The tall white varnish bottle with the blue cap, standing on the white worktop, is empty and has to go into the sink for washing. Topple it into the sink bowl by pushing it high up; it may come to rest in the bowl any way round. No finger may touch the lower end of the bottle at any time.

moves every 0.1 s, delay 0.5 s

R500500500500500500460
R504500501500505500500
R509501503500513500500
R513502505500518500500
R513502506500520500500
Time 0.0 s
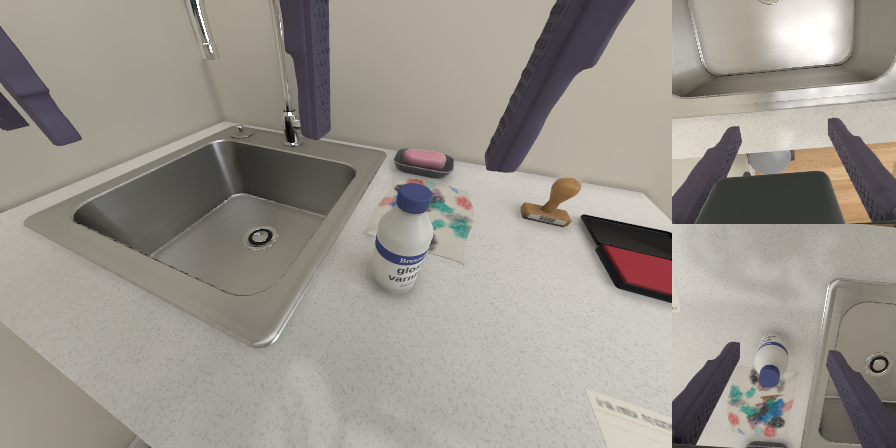C542 R508511276500600500408500540080e554460247 L432518301500600500592500460080e395466260

R513502506500519500500
R513503505500519500500
R513504505500519500500
R513504506500520500500
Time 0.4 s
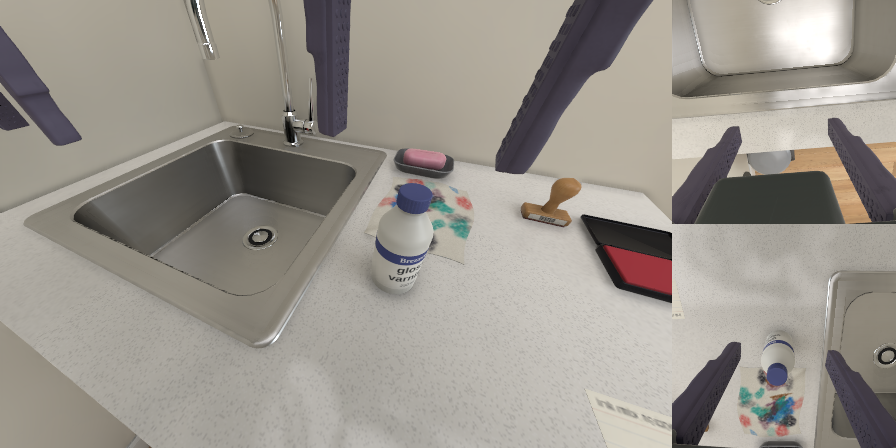C542 R511511277500600500416500554069e556460246 L432518301500600500592500460080e395467260

R513504506500520500500
R513505505500519500500
R512506504500519500500
R512506505500519500500
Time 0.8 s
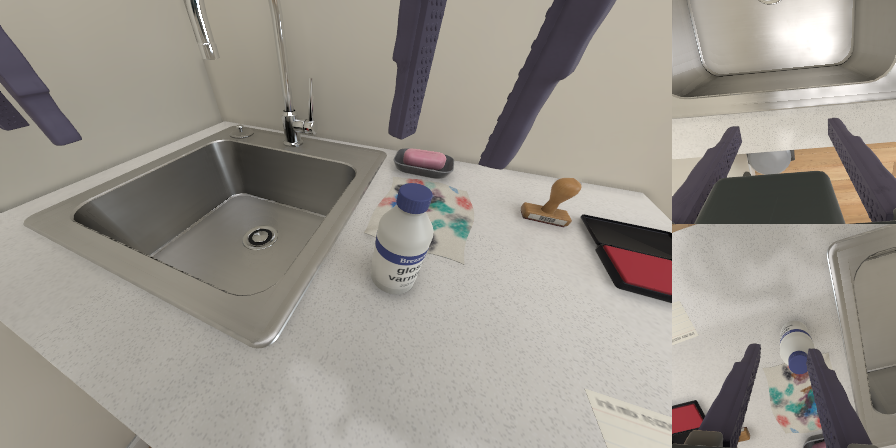C542 R516512279500600500432500573040e558461245 L432518301500600500592500460080e395467260

R512507505500519500500
R511508504500519500500
R511509504500520500500
R510509504500519500500
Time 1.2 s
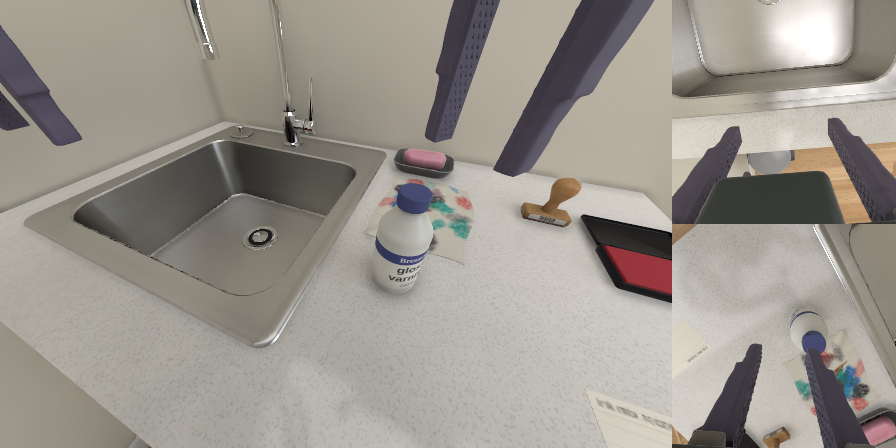C542 R521514282500600500456500590040e561461244 L432518301500600500592500460080e395467260

R509510504500519499500
R509511503500519499500
R506509503500514500500
R503504502500507500500
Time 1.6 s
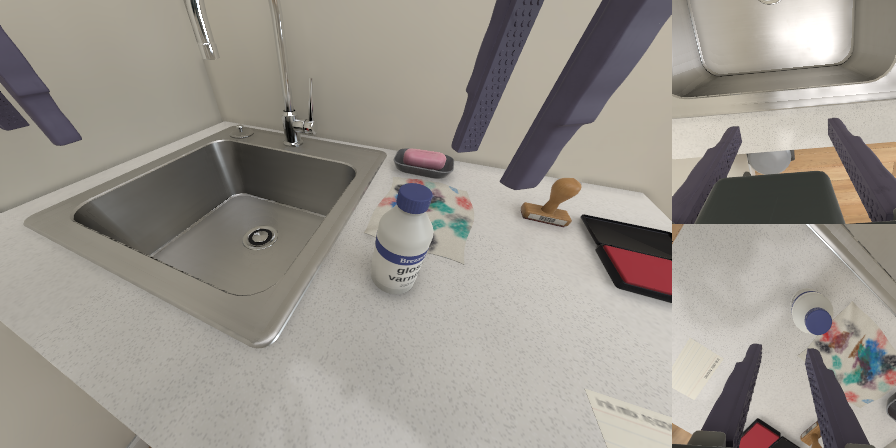C542 R527518284500600500487500599040e564464243 L432518301500600500592500460080e395467260

R500501500
hold
R500500500500499500477
R500506500500503500500
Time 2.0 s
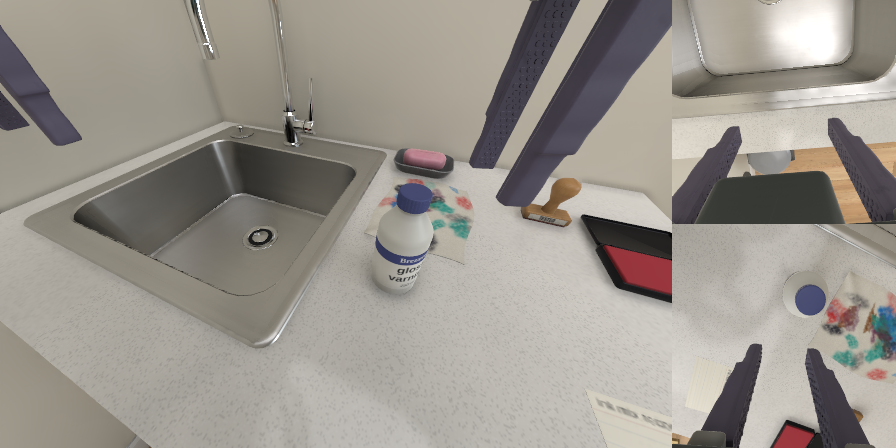C542 R530522285500600500511500599040e565465243 L432518301500600500592500460080e395467260

R499517500500508500500
R498524501500511500500
R496524503501512501500
R491522504501513500500
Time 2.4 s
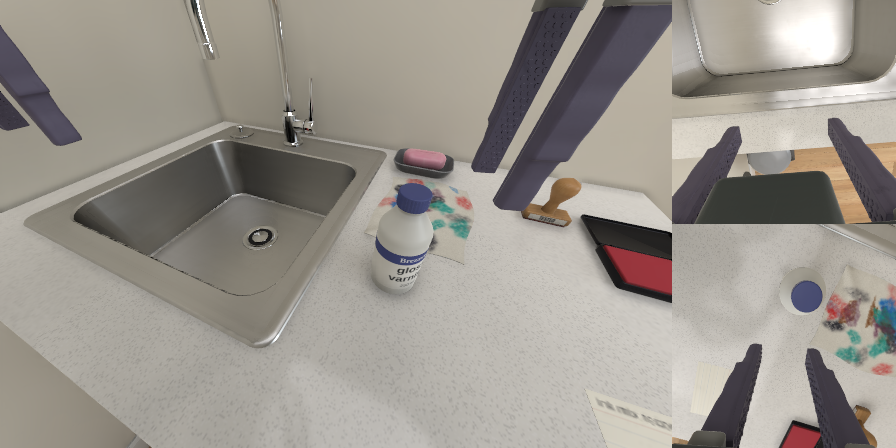C542 R530522285500600500514500599040e565466243 L432518301500600500592500460080e395467260

R486519506501513500500
R482512508503509501500
R481505508506504503500
R479501509509501504500
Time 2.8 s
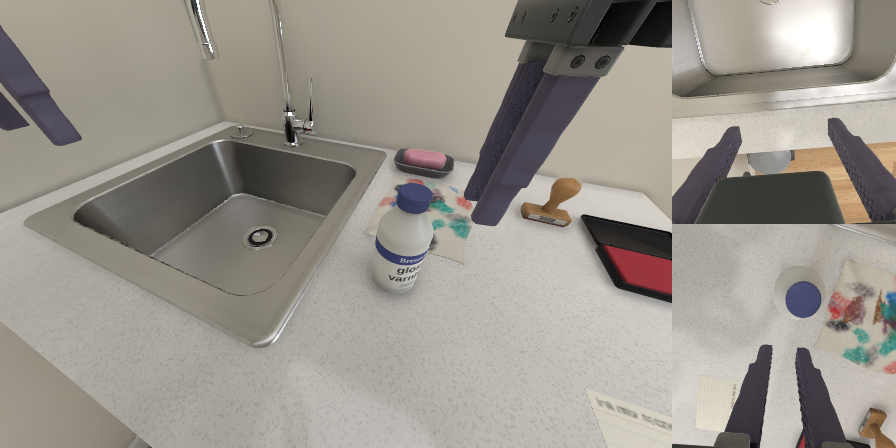C542 R529531286500600500528500596017e565470243 L432518301500600500592500460080e395467260

R478500509510500504500
R477500509511500504500
R478501508511500505500
R482494507508500504500
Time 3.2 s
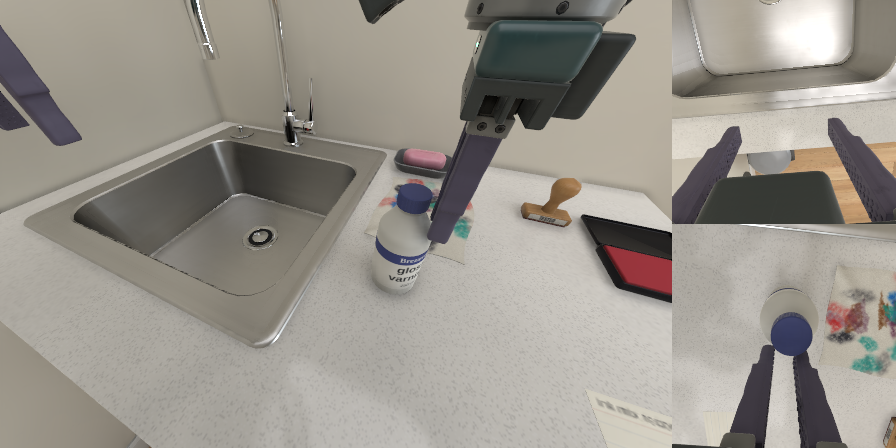C542 R523536289498600504541497591017e560473245 L432518301500600500592500460080e395467260

R489483507504500502500
R489480508
R484487509
R477493510
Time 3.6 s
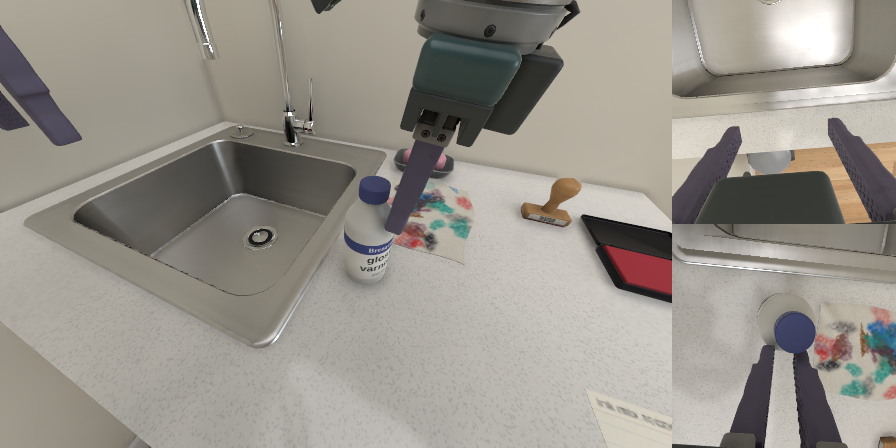C542 R513537292492598519541485590017e560475245 L432518301500600500592500460080e395467260

R473496512
R471495513
R471493513
R477489510
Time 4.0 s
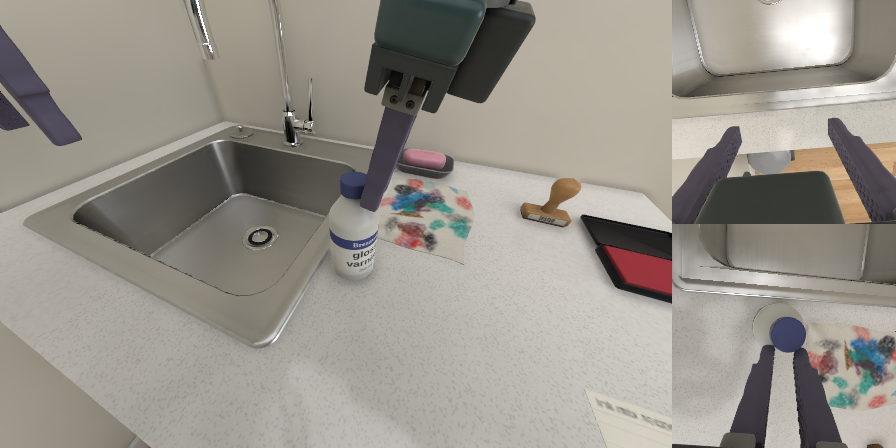C542 R508531295491597523542483589017e558472246 L432518301500600500592500460080e395467260

R484483507
R492485504
R497493502
hold
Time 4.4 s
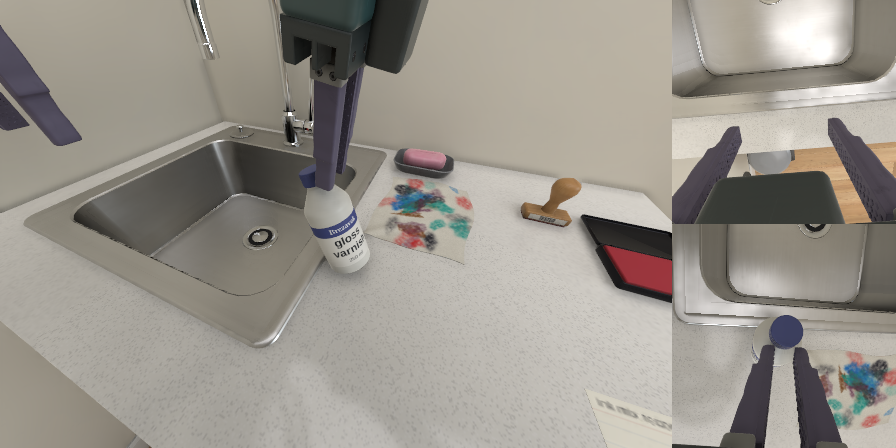C542 R497528300491597522541483589017e545471249 L432518301500600500592500460080e395467260

R500500500
hold
hold
R503489495500500500540
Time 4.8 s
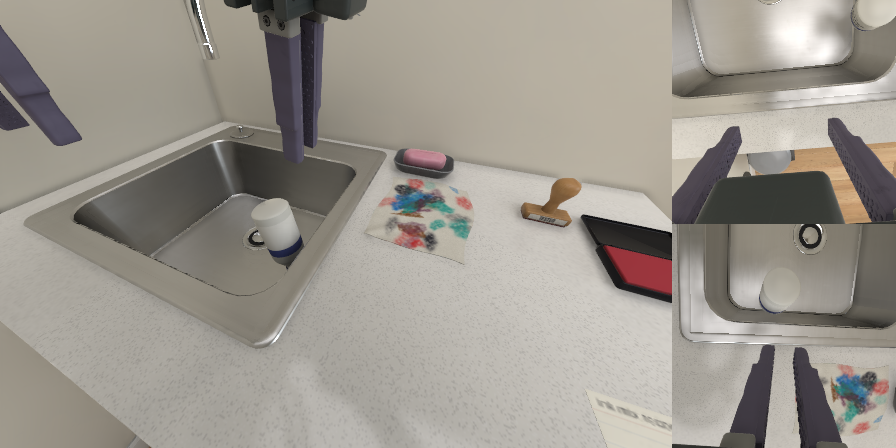C542 R491523303491597523541483589017e535467249 L432518301500600500592500460080e395467260

R506479489500501500540
R510473481500501500540
R512472472500500500540
R514475465499500499540
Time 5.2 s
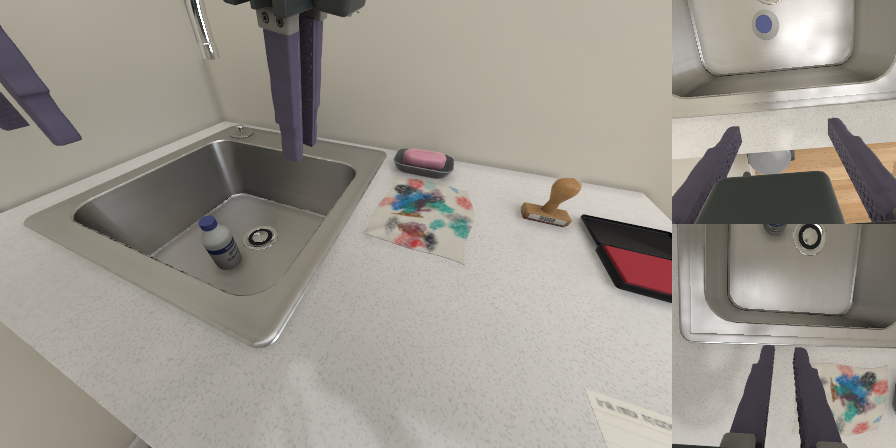C542 R491523303491597523541483589017e535467249 L432518301500600500592500460080e395467260

R515481464499500499540e528494494
R513487469499500500540e522500495
R510493476499500500536e514505497
R505497487e506506499
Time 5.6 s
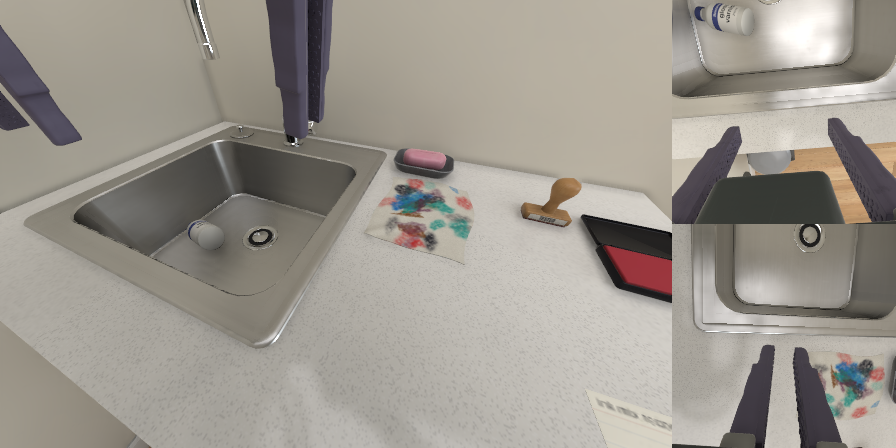C542 R495512295491597524542482589026e545462249 L432518301500600500592500460080e395467260

Re501503500
hold
hold
hold
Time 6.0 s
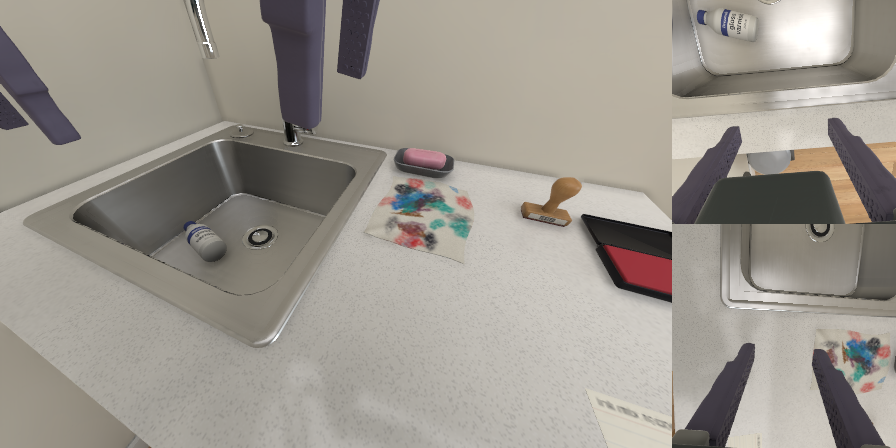C542 R500506283491597524542482589056e553460247 L432518301500600500592500460080e395466260

hold
hold
hold
hold
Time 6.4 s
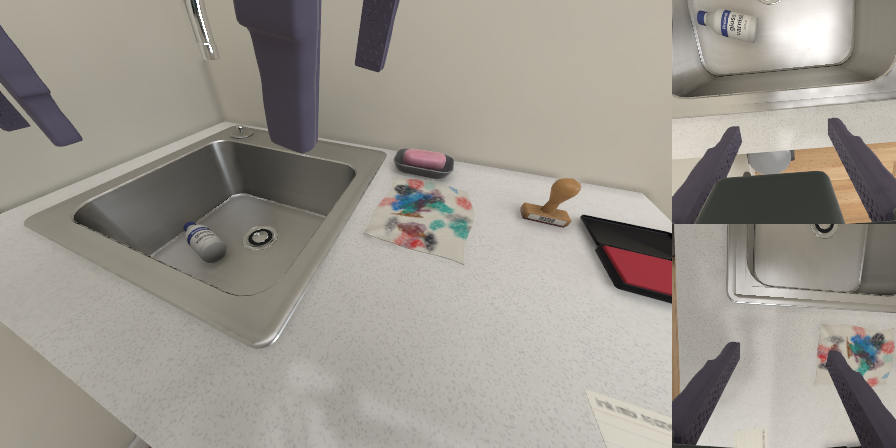C542 R500506281491597523542483589080e555462247 L432518301500600500592500460080e395467260

hold
hold
hold
hold
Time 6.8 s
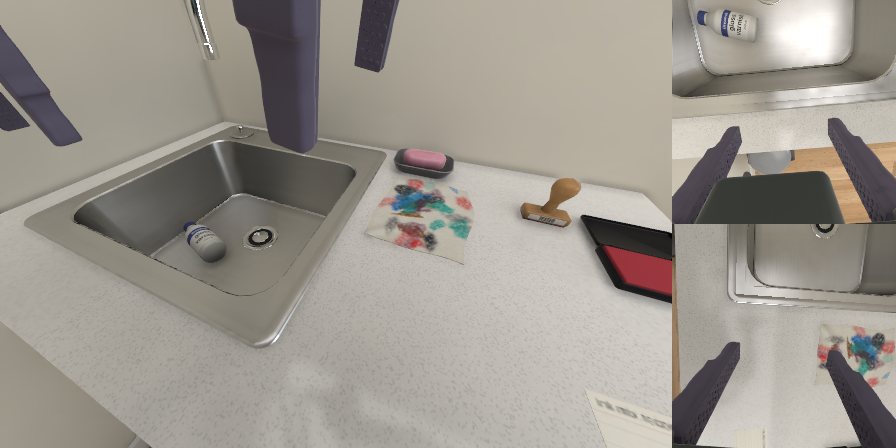C542 R500506281491597523542483589080e555462247 L432518301500600500592500460080e395467260

hold
hold
hold
hold
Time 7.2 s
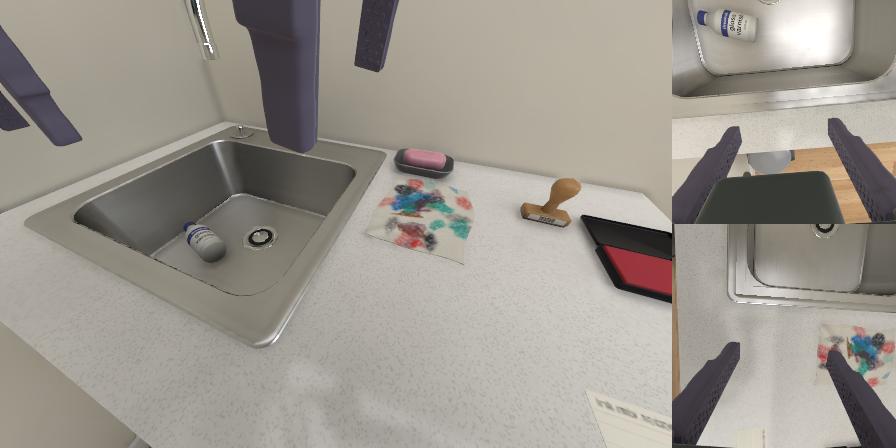C542 R500506281491597523542483589080e555462247 L432518301500600500592500460080e395467260

done
